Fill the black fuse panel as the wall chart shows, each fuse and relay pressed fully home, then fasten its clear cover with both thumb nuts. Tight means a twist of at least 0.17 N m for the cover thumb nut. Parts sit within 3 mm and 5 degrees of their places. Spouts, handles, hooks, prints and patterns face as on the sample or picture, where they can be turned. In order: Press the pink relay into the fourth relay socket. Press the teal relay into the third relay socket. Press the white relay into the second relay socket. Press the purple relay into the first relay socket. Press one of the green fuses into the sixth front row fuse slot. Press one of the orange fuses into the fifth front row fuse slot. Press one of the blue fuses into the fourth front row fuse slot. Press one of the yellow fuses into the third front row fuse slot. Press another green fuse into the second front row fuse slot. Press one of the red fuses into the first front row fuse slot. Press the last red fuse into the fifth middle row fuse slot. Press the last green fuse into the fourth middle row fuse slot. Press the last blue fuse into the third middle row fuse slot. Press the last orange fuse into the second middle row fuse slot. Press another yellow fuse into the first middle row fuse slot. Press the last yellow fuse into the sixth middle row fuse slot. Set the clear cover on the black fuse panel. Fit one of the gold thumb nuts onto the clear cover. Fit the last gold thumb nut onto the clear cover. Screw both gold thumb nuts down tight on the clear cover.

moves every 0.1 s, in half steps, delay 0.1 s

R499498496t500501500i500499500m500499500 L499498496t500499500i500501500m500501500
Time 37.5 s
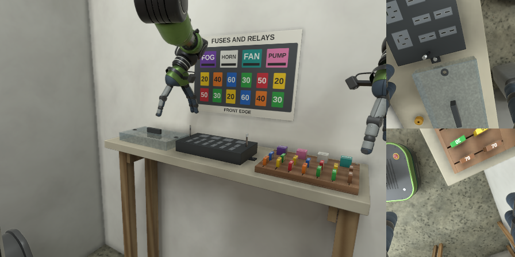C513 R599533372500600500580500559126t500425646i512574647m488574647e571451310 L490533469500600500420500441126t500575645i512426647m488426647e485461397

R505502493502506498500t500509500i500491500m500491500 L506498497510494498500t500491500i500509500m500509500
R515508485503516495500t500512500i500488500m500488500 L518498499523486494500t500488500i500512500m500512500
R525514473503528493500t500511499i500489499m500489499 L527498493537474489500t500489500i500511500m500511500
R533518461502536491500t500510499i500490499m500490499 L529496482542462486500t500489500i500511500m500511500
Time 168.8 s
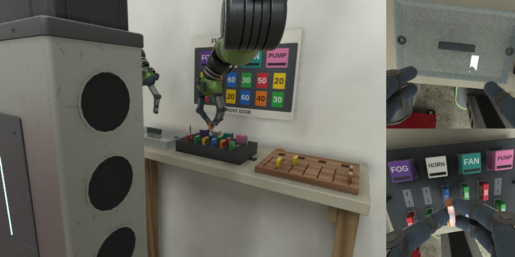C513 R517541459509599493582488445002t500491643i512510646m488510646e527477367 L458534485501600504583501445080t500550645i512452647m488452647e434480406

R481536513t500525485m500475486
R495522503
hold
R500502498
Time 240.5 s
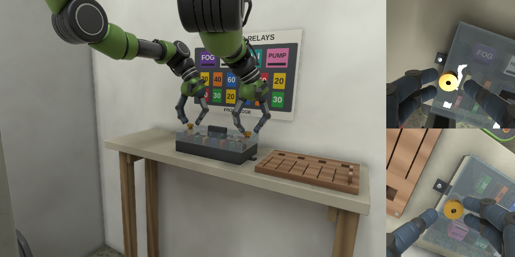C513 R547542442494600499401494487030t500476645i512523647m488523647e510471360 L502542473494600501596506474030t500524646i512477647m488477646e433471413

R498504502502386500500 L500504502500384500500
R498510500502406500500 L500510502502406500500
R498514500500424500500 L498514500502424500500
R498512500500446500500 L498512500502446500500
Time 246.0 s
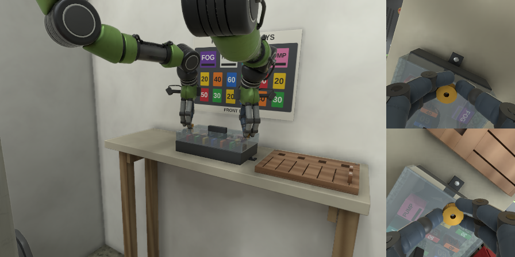C513 R546545443501600493508493401013t500484644i512514645m488516646e513473352 L498546474496600495530506595009t500514644i512496642m488479647e433473404

R498498498500544500500 L520498489499546496500t500488495i500500501m500515495
R498498498500526500500 L520498487497528495500t500490496i500498501m500515496
R498498498500514500500t500517493i500486495m500483493 Lt500491496m500513496
L523498483497506493500t500492497i500498501m500513497
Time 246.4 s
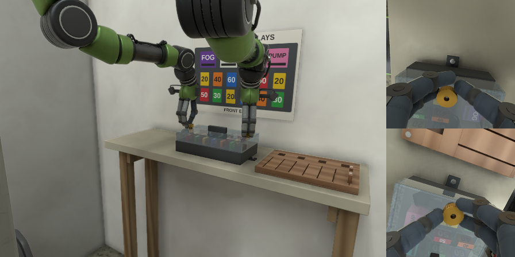C513 R546545443499600493482493402013t500485644i512514645m488516646e511474351 L498546475494600496553507585007t500513644i512497643m488480646e430474404

Lt500493497i500498501m500512497
hold
L523498483
Rt500512495i500490496m500488495 Lt500494498i500499501m500511498
Rt500504499i500497499m500496499 L523496483t500498499i500495501m500508498
R498496498t500499500i500501500m500501500 Lt500506500i500488502m500502499
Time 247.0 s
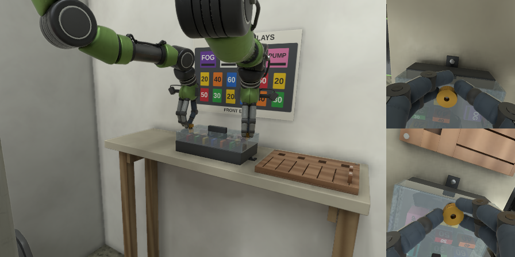C513 R546545443499600493480493402013t500485644i512514646m488516646e511474350 L498546475494600496554507584008t500513644i512494644m488480646e430474404

Rt500498500i500502500m500502500 Lt500510501i500484502m500497500
R498498498502496502500t500497500i500503500m500503500 L525496484497500493500t500511502i500487502
R498496498502486500500t500497500i500503500m500503500 L525492486497488493500t500512503m500496501
R500492498502470500500i500503500 L526488488499474494500t500514503m500496501
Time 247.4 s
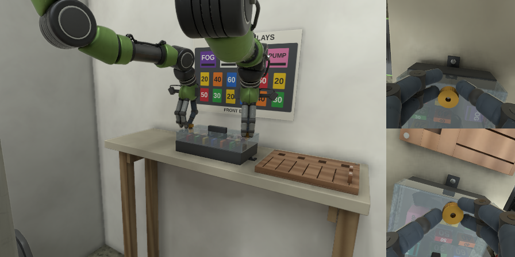C513 R546545443499600493481493402019t500482644i512517646m488519646e511474350 L498546475494600496553507584018t500515643i512480646m488479646e430474404

R500488498502448500500t500499500 L526484490501450492500t500515503
R502484500502428500500i500501499 L523480494501430492500t500514502m500499500
R500486498502404500500t500499500i500502500m500501500 L505484497501404496500t500502500m500501500
R494486499502384500500t500498501 L494486499500384498500t500496500
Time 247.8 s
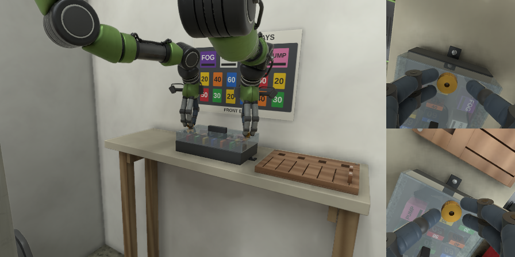C513 R546544443501600494506494400024t500480644i512520646m488521647e512474351 L501544474498600495532505595035t500529646i512477647m488476647e432474404

R490490498502370500500t500497501i500502501m500501500 L490492498500370498500t500494500
R490494498502362502500m500501500 L488496498500364500500
R494496497502360502500 L492498497500360500500
R497496495500360502500t500499500i500501500 L495498495500360502500t500499499
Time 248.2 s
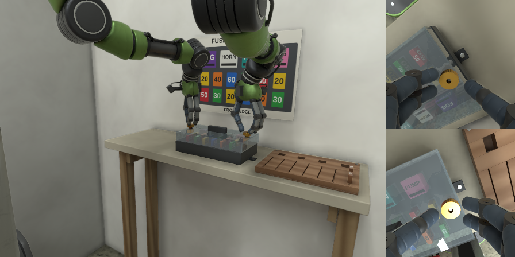C513 R545542443505600496571494430028t500477645i512522647m488522647e517471356 L500542474503600495461506592031t500525646i512477647m488477647e439471407

R499498492500360502500 L497498495500360502500
R499498492500362500500 L497496493500360502500
R499496492500362500500 L495496493500360502500
R497496493498360500500 L495496493498362500500
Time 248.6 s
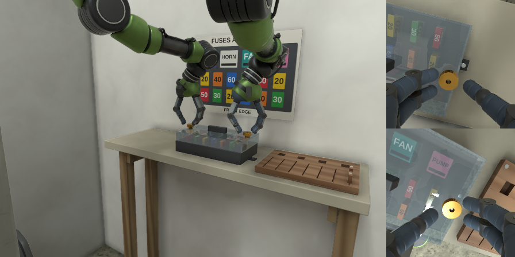C513 R546543442506600501600494505029t500476645i512523647m488523647e522464367 L500543473506600499406506533030t500524645i512477647m488477647e448463415

R499496494498360500500 L495496493498362500500
R499496494498360500500 L499498494498360500500
R501496494498360500500 L501496494498360500500
R503498494498360500500 L501498494498360500500
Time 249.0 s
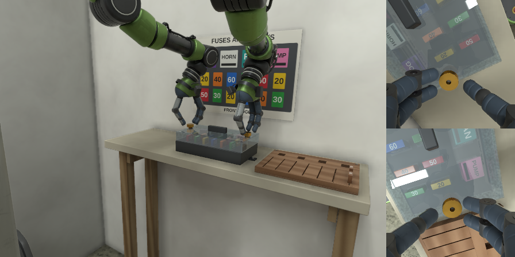C513 R546542442504600505564494577029t500476645i512523647m488523647e522458376 L500542472506600503412507453030t500524645i512477647m488477647e452457423

R503496496498360500500 L501496494498360500500
R503496496498360500500 L501496494498360500500
R503496496498360500500 L503496496498360500500
R503498496498360500500 L503498496498360500500
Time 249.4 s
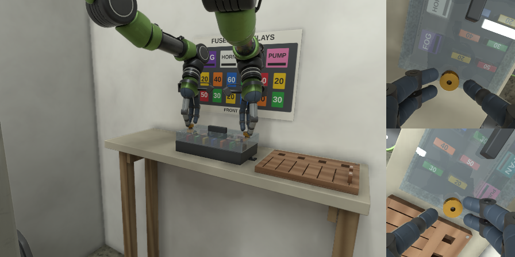C513 R547542442499600506487494599029t500476645i512523647m488523647e518459377 L501542472502600506475506403030t500524645i512477647m488477647e447459425

R502498498500360498500 L503498496498360500500
R502498500500360498500 L502496498498360498500
R504498501500362498500 L502496498500360498500
R502498502500360498500 L504498501500360498500
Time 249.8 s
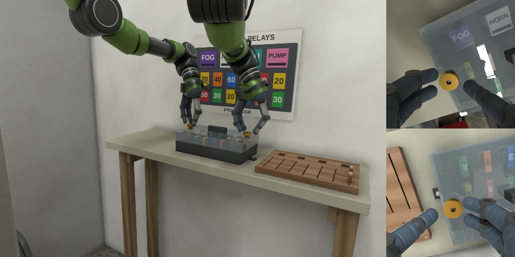C513 R547542442495600503418494557029t500476645i512523647m488523647e512466368 L501542472497600505555506417030t500524645i512477647m488477647e439466419

R500498502500358498500 L504498501500360498500
R500498502500358498500 L502498502500360498500
R500500502502370500500 L500500502500370498500
R500504502502386500500 L500504502500384500500
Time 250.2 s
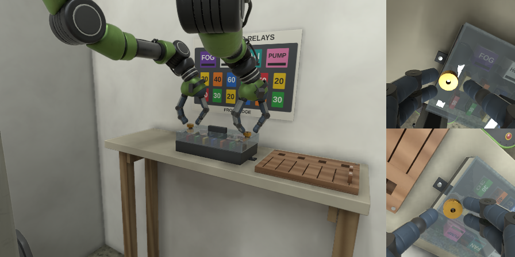C513 R547542443494600498403494477029t500476645i512523647m488523647e509472357 L502542473494600501599506485030t500524645i512477647m488477647e431472410

R498510500502406500500 L500510502500406500500
R496514499500424500500 L498514500500424500500
R498512500500446500500 L498512500502446500500
R498510498500466500500 L496510497502464500500
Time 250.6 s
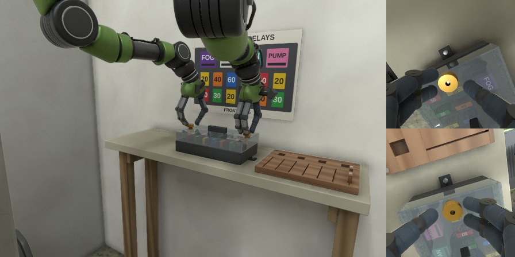C513 R547544443496600495434493426029t500476645i512523647m488523647e509474352 L502543473495600497590506544030t500524645i512477647m488477647e429474405

R498504498500482500500
R499502496
hold
hold
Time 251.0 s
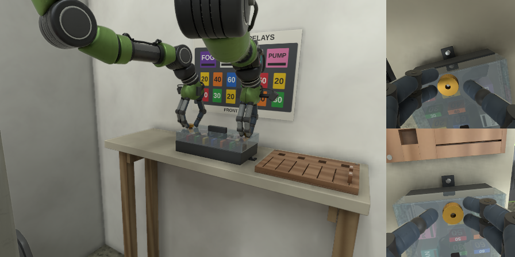C513 R547545443497600494446493416029t500476645i512523647m488523647e510474351 L501545473495600497582506558030t500524645i512477647m488477647e429474404

hold
R498500498t500504500i500495500m500496500 L500500498t500497500i500504500m500505500
Rm500495500 L498502498t500496500i500505500m500506500
Rt500504500i500495500m500495500 Lt500496500i500505500m500506500
R498500498t500504500i500495500m500495500 Lt500496501i500505500m500505500
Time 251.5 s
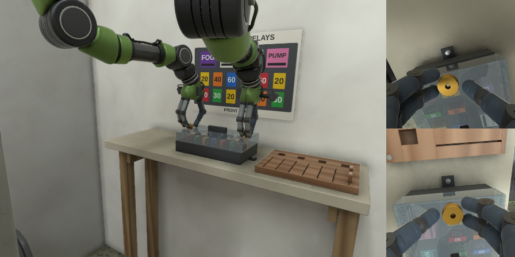C513 R547545443497600494446493416024t500479645i512520647m488520647e510474351 L501545473495600497582506557025t500522645i512480647m488480647e429474404

Rt500504500i500496500m500496500 Lt500496501i500504500m500501500
R498500500500502500500t500502499i500498499m500498499 L498500498498502502500t500498500i500501500m500502499
R500500500500512500500t500509496i500493497m500492497 L500502498498512500500t500496498i500504498m500506498
R502500500502528500500t500517492i500487494m500486494 L502502498500526500500t500492496i500508497m500509497
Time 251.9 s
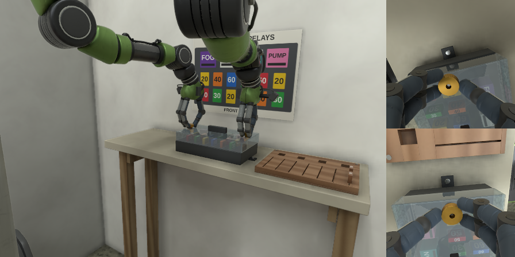C513 R547545443497600494446493416018t500482645i512516647m488517647e510474351 L501545473495600497582506557018t500518646i512483647m488482647e429474404

R502498500502550498500t500512495i500491496m500490496 L502500498500550498500t500489495i500511496m500511496
R502496498502570498500i500490497m500489496 L503498496502570498500t500487494i500513495m500514495
R502496498500594498500t500513495i500489496m500486495 L503498496500594498500t500486493i500514494m500515494
R503496496500610498500m500487495 L503496494500610498500t500485493i500515494
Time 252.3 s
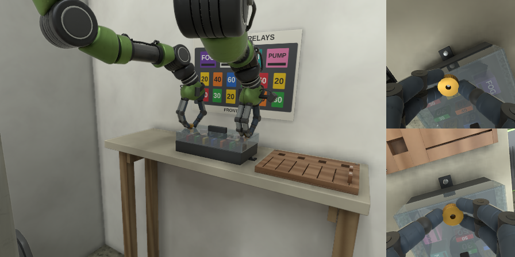C513 R547545443495600496427494432014t500484644i512515646m488516646e509474352 L501545473494600498593506536015t500516644i512484646m488484646e429474406

R503496496500618498500t500515494i500487495m500485494 L501496494500620498500m500515494
R503496494500620498500t500517492i500486494m500483493 L501496494500620498500t500483492i500516493m500517493
R501496494500620500500t500519491i500484493m500482492 L499496494500620500500t500482492
R501496494500620500500 L499496494500620500500
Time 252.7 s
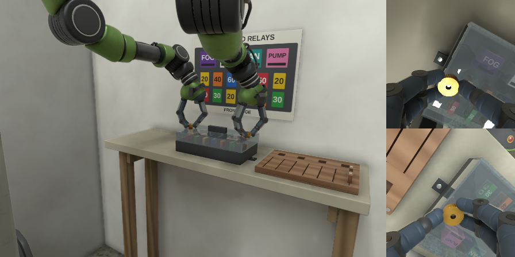C513 R547545442494600500401494491014t500485644i512515646m488516646e509471359 L501545472495600502595506470014t500516644i512485646m488485646e432471412

R501496494500620500500t500517492 L497496493500620500500
R499496494498620500500 L497496493500620500500
R499496494498620500500 L495496493500618500500
R499496494498620500500 L495496495500618502500
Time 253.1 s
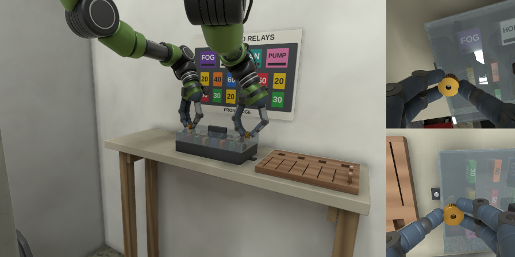C513 R547546442495600504419493558013t500485643i512515646m488516646e512465369 L501545472497600506553506415014t500516644i512485646m488485646e439465420

R499496494500620500500 L495496495500618502500
R499496496500622502500 L494496497500620502500
R499496496500622502500 L494496497500620500500
R499496496500622502500 L494496499500620502500
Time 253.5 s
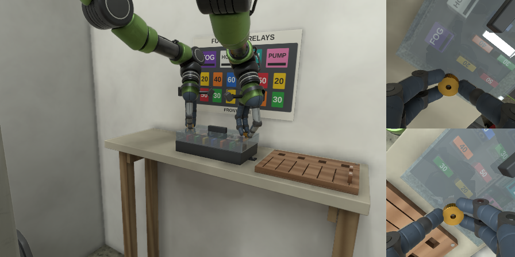C513 R546546442499600506467494594013t500485643i512515646m488516646e517459377 L501545472501600507494507400014t500516644i512485646m488485646e447458425

R499496496500620502500t500519492i500483493m500482493 L494496499500618502500
R497496495500620502500 L494496499500618502500
R497496495500620502500 L494496501500620500500
R496496497500622502500 L494496501502620500500
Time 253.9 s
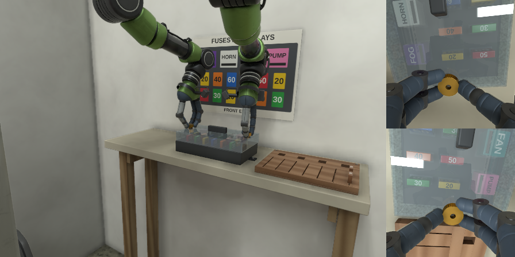C513 R546546442504600506545493589013t500485644i512515646m488516646e522455380 L500546472505600504425506435014t500516643i512485646m488485646e453455426

R496496497502622502500 L496496501502620500500
R496496497502622502500t500518492i500484494 L496496501502620500500
R498496498502620502500 L495496503502620500500
R498496498502620502500 L497496504502620500500
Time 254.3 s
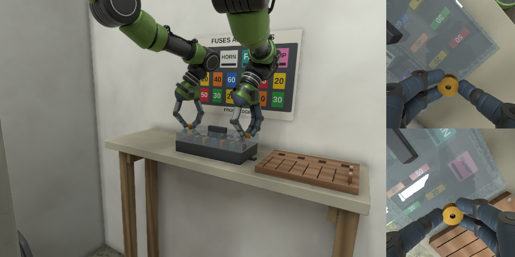C513 R545545442507600502592493538013t500484644i512515646m488516646e523460373 L500546473507600499400507500013t500515643i512485646m488485646e451459420

R498496500502620502500t500517492i500485493m500484493 L499496504504620501500t500483493m500518492
R498496500502622502500 L499496504504620501500
R498496500502622500500t500517493i500487494m500485494 L501496504504620499500
R498496500504622501500 L501496504502618498500
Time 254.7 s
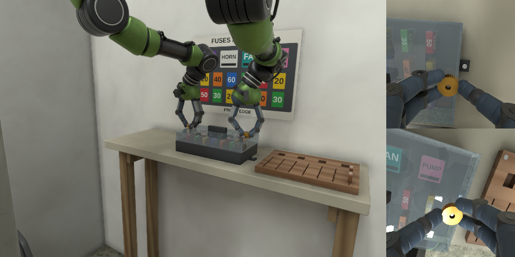C513 R546545443506600497595493469014t500484644i512514646m488515646e521466364 L500546473504600496424506565013t500515644i512485646m488485646e445466412

R500496502504622501500 L502496502502620498500t500484494i500516494
R500498502504620501500 L504496503502620498500
R500498500502616500500 L504496503503616496500
R500498500502608498500 L506498501501610496500t500484493i500512495m500518493
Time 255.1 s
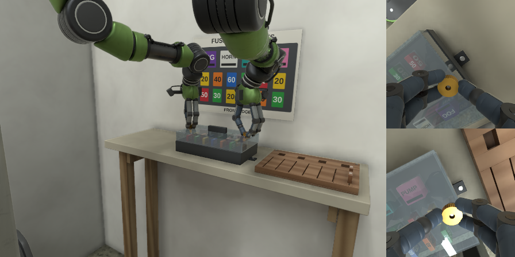C513 R546545443503600494552494415014t500484644i512514646m488515646e516472355 L500546473499600494484506599014t500516644i512486645m488484646e437472406

R500498500500594498500 L512498500499594494500i500507497m500518493
R500498500500576500500 L517498497499578496500t500488495i500498501m500516495
R500498500500554500500 L519498495499556494500
R500498498502534500500 L522498491499536494500m500515495
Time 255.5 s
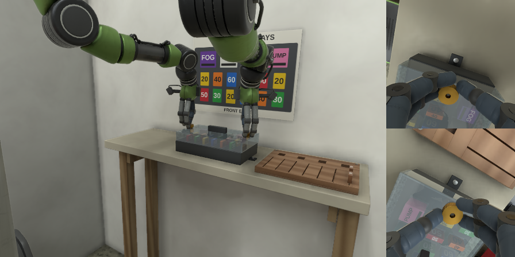C513 R546545443500600493497493400014t500484644i512515646m488515646e512474351 L498546474495600495539507592009t500515644i512497641m488481647e431474404

R498498498502518500500 L522498487499520494500t500488495i500500501m500516495
hold
L523498485
Rt500515493 Lt500490496m500515496
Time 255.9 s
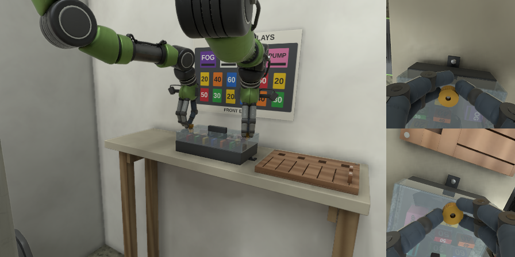C513 R546545443499600493481493402014t500484644i512515646m488516646e511474350 L498546475494600496553507584008t500514644i512495643m488482647e430474404

Lt500491497i500499500m500514496
Lt500492497i500498500
Rt500508497i500493497m500492497 Lt500494498i500497501m500512497
Rt500500501i500500501m500499500 Lt500500499i500491502m500505498
R498496498t500499500i500502500m500501500 L525496486t500507501i500485503m500498499
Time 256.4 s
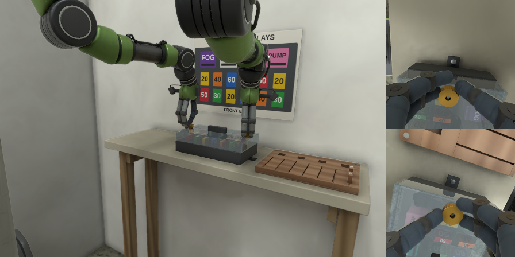C513 R546545443499600493481493402014t500484644i512515646m488516646e511474350 L498546475493600496553507584009t500514644i512494643m488482647e430474404

Rt500497500i500503500m500502500 Lt500510502i500485503m500495500
R500496498500494500500t500497499i500503499m500503499 L525494486497496491500t500511502m500495500
R500494498502482500500t500497500i500503500m500503500 L524490488497484491500t500512503
R502490500502462500500t500499500i500502500m500503500 L526486490499464492500t500513502
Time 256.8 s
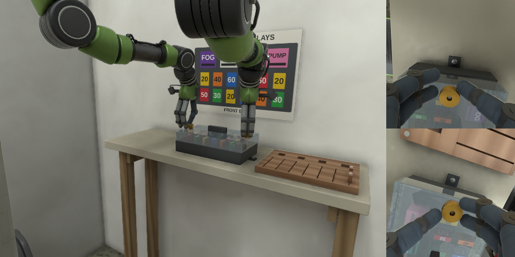C513 R546545443499600493483493402021t500481644i512519646m488519646e511474350 L497546475494600495552507585021t500517644i512478647m488478646e430474403

R502488498502440500500 L525482494501444492500t500514502
R500486498502418500500t500499500i500502500m500502500 L521480495501420492500t500512502
R498486498502396502500t500497501m500502500 L502486498501398496500t500500501
R492488499502380502500i500502500 L494488499502380498500t500495500
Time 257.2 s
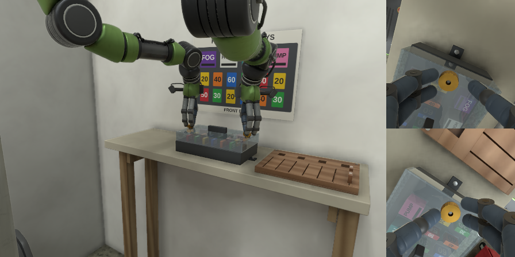C513 R547543443501600494519494402025t500479644i512521646m488521646e512474351 L501543473498600494519506598037t500531646i512477647m488477646e433474404

R490490498502370500500 L490492498502370498500t500494499m500501500
R492496497502368500500 L492494499502366500500
R495498495502366500500t500499500 L494498497500366500500
R499498494500366502500 L497498495500366500500
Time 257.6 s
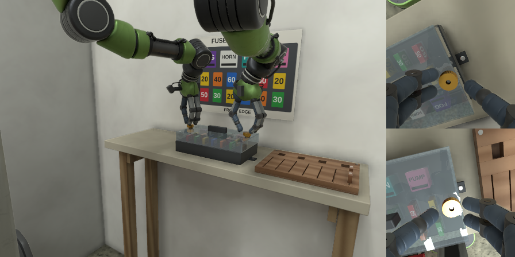C513 R545542443505600497581494442028t500477645i512522646m488522646e517471357 L500542473504600495446506584030t500525646i512477647m488477646e439470407

R499498494500366502500 L497498495500366500500
R499496494498366502500 L497496493500366502500
R497496493500366500500 L495496493498366502500
R497496493500366500500 L495496493498366500500
